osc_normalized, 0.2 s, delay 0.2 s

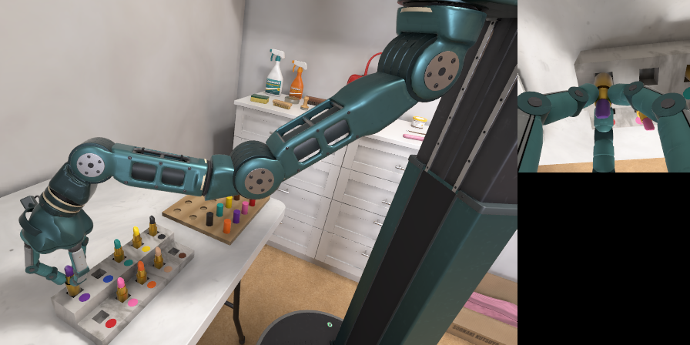R 679 83 100, 0 0 -100, -92 -39 0, 10, tips 0 -14 152, 11 7 152, -11 6 153. Base. Camera 422 490 551, -15 -88 -46, -99 11 12

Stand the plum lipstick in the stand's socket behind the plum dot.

[0.000, 0.000, -0.027, 0.000, 0.000, 0.000, 1.00, 0.000, 0.000, 0.000, 0.000, 0.000, 0.000, 0.000, 0.000, 0.000, 0.000, 0.000, 0.000]
